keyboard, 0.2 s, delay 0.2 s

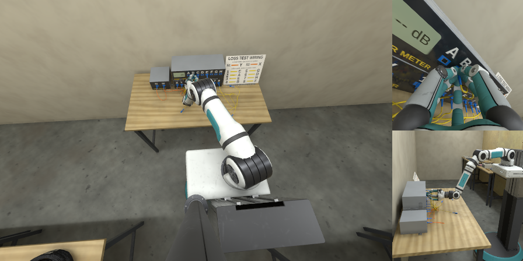R -23 801 853, 15 3 99, 98 13 -15, 7, tips 0 -9 147, 9 -2 145, 6 9 148, -8 11 149, -7 0 143. Base. Camera 950, 0 91 41, 100 0 0

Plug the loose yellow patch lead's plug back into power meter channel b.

> r1 x7
